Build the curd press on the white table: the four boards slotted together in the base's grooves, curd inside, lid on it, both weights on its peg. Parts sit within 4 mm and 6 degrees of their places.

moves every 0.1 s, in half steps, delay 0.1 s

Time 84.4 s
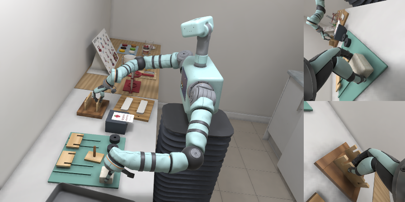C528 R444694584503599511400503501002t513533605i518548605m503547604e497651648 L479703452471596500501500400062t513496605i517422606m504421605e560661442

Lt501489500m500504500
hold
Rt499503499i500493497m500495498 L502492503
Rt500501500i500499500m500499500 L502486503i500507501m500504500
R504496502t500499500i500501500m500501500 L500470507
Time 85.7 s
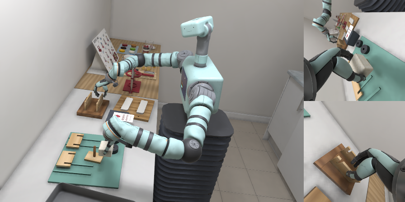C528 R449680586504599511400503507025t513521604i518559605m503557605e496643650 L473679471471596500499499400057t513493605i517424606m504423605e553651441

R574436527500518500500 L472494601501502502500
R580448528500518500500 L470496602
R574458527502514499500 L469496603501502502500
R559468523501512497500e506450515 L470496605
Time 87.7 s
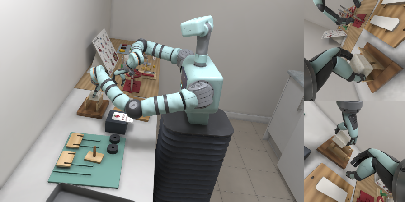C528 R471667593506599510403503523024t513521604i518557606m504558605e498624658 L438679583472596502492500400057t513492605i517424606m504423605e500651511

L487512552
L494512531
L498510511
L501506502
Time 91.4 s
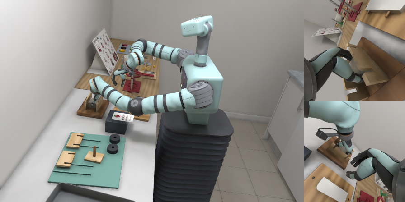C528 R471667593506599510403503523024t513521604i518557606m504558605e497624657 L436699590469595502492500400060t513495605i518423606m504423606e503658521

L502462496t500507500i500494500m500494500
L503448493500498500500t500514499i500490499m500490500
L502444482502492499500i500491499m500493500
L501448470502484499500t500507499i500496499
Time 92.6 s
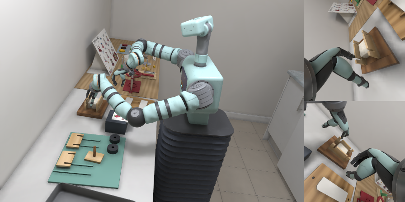C528 R471667593506599510403503523024t513521604i518557606m504558605e498624657 L435685563475596492541503409081t513508604i518417606m503413606e505659494

L497500435502464496500
L497500435502464496500
L497500435503464498500
L498500433503464498500
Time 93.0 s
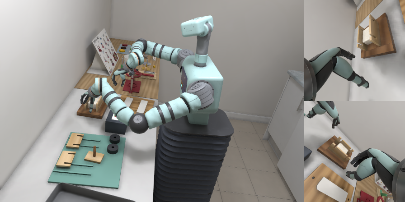C528 R471667592506599510403503523024t513521604i518557606m504558605e498624657 L433686549480597488564504424081t513508604i518417606m503413606e508660485

L498500433502464496500
L497500435502464496500
L497500435502464496500
L497500435501464497500
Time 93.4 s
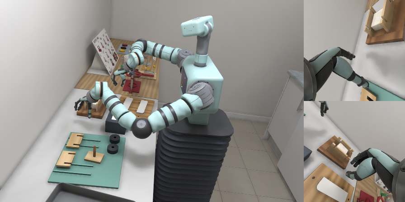C528 R471667592506599510403503523024t513521604i518557606m504558605e498624657 L432687534486598486583504444081t513508604i518417606m503413606e512661478

L497498435501464497500
L497500435503464498500
L499506438503464498500
L500512442502464496500
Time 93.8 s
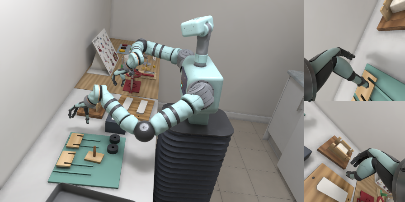C528 R471667592506599510403503523024t513521604i518557606m504558605e498624657 L431688519493599485595503469081t513508604i518417606m503413606e515661474

L499520452502466496500
L500530464501468497500
L499536477501474497500
L499534488500484500500
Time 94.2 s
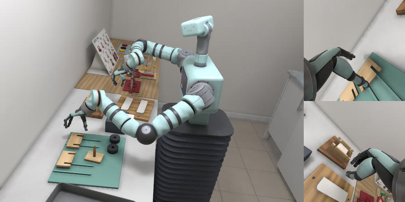C528 R471667592505599510403503523024t513521604i518557606m504558605e497624657 L431694509499599486600500494081t513508604i518417606m503413606e516663474

L501524494500490500500
L503512498
hold
L504498502
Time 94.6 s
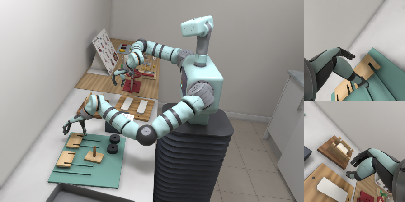C528 R471667592506599510403503523024t513521604i518557606m504558605e497624657 L431699508500599486600500501081t513508604i518417606m503413606e517664474

hold
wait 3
L501496502
L499496503
hold
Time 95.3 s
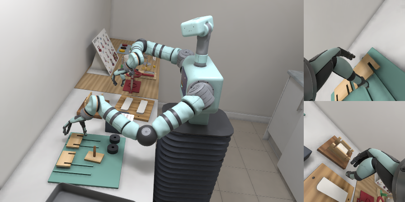C528 R471667592506599510403503523024t513521604i518557606m504558605e497624657 L430699508500599486600500501081t513508604i518417606m503413606e516664474

hold
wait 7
R502498503
hold
hold
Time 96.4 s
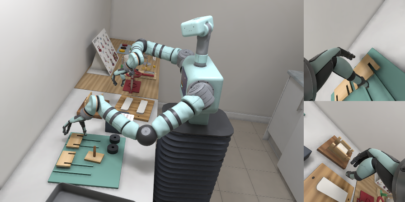C528 R471667593505599510403503523024t513521604i518557606m504558605e498624658 L430699508500599486600500501081t513508604i518417606m503413606e516664474

hold
L503502501t500494500i500501499m500504499
L503510501i500501499
L504518499t500495500i500500499
L504524499m500503500
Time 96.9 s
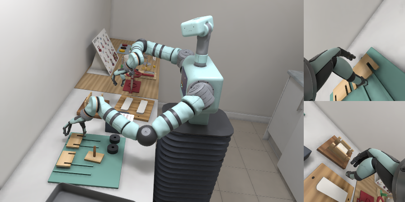C528 R471667593506599510403503523024t513521604i518557606m504558605e498624658 L431702508501599486600500501071t513503604i518421607m504417605e517666475

L503522498i500497498
L503518498500502500500i500496498
L503512498t500495501i500495499m500502500
L502504499t500500501i500494498m500501500
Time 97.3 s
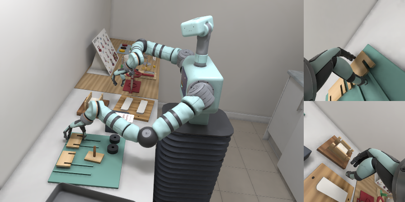C528 R471667593506599510403503523024t513521604i518557606m504558605e498624658 L431706508500599486600500500070t513502604i517420607m504419605e518667475

Li500497498
Lt500502500i500499499
Li500499499
hold
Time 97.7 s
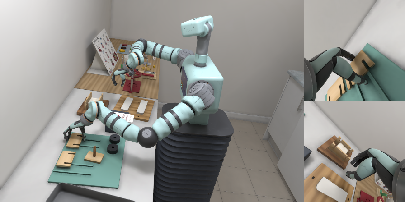C528 R471667593506599510403503523024t513521604i518557606m504558605e498624658 L431707508500599486600500500069t513502605i517421607m504420605e518667475

L503498501t501495499i501494498m500506500
Lt502486500i501497499m500512500
Lt502486500
Lt501489500m500511500
Lt501483499m500511500
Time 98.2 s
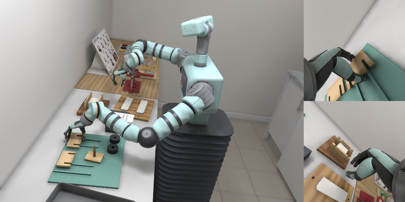C528 R471667593506599510403503523024t513521604i518557606m504558605e498624658 L431707508500599486600500500058t515494605i518421607m503426605e518668475

Lt501481498
L503496501t501482499m500511499
Li501494499
Lt499485499m501513498
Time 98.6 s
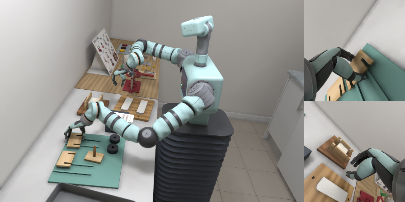C528 R471667593505599510403503523024t513521604i518557606m504558605e498624658 L431707508500599486600500500057t517492605i518420607m503425606e518667475

Lt498485499
hold
hold
R498494501499500498500 L501490502
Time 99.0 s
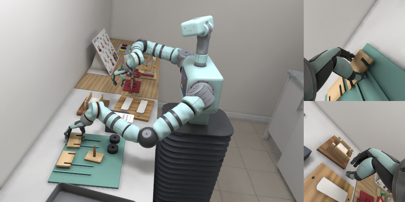C528 R471667593506599510403503523024t513521604i518557606m504558605e498624658 L431707508500599486600500500058t517491605i519417606m503425606e518667475

R492492503498502497500 L502482503499500503500
R485488503495506496500 L506464508500504507500
R479484505493508493500 L507446514502508511500
R471480507492510491500 L509428520504512517500
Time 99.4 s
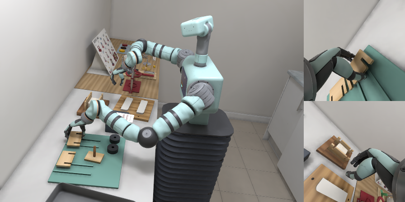C528 R468665593509599507404507526024t513521604i518557606m504558605e498624658 L431702509497599487600503498058t517491605i519417606m503425606e518666473

R467480508490512490500 L510418529504516524500
R467478508488512489500 L512422543505518525500
R465478509488512489500 L515432555506520527500
R465478509489512491500e498510497 L518448570505522528500
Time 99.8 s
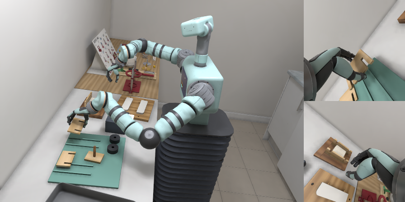C528 R460661594518598498407518533024t513521604i518557606m504558605e498624658 L432685517478597492597521486058t517491605i519416606m503425606e520665469

R465478509489510491500 L520462583505520528500e501514512
R465480509489510491500 L521472592507520529500
R465478509489512491500 L522478596507522529500
R467480508490512490500 L523482598505522528500
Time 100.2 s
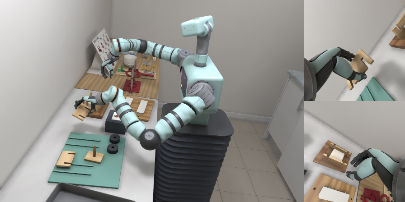C528 R452657596525596487412528539024t513521604i518557606m504558605e497624657 L436678535457590501587542473058t517491605i519416606m503425606e520670474

R466478506490512490500 L523482598505520528500
R466478506489512491500 L522482596507520529500
R465478509489512491500 L522482596507522529500e494524541
R467480508489512491500 L522482596506520530500e492518542
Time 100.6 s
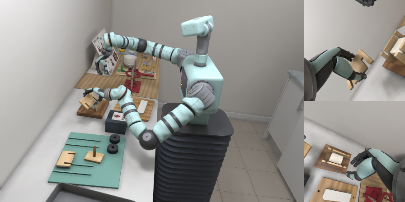C528 R444653597532592477419539544024t513521604i518557606m504558605e496622652 L440674557439578513570561463058t517491605i519416606m503425606e520676483

R467480508489512491500 L519482596506520530500e494520548
R470482506490510490500 L519482596505522528500e496518551
R475488502492510491500 L521482592506520527500e497518553
R486500497493508493500 L519482581505518525500
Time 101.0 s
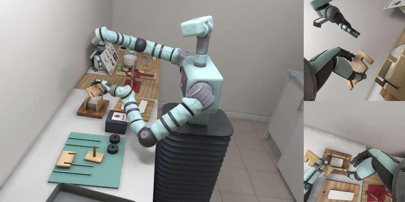C528 R437649599538587467427550547024t513521604i518557606m504558605e494620646 L444670579427563527549575456058t517491605i519416606m503425606e519681494

R497514492495506496500 L514486568505516521500
R507522488 L511490548503512515500
R514526485 L509494528502506511500
R514522488 L506494513
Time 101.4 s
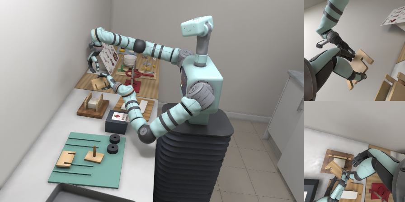C528 R436653597538584463430553548024t513521604i518557606m504558605e494623646 L446667593422552536533582454058t517491605i519416606m503425606e519683502

R510512493 L504496502501502502500
R507504496
hold
L502496499
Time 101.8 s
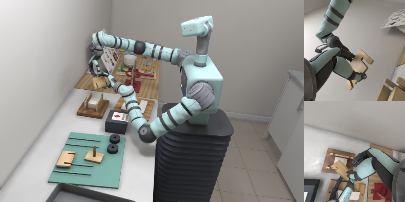C528 R437656595538585463430553548024t513521604i518557606m504558605e494624647 L447667594422550537531583454058t517491605i519416606m503425606e519683502

hold
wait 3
L502496496
R503496498
hold
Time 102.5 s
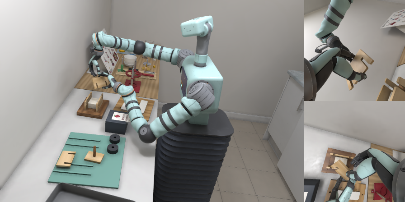C528 R437656595538585463430553548024t513521604i518557606m504558605e494624646 L447667594422550537532583454058t517491605i519416606m503425606e519683502

hold
hold
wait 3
R504502495504498495500
R503508491509496492500
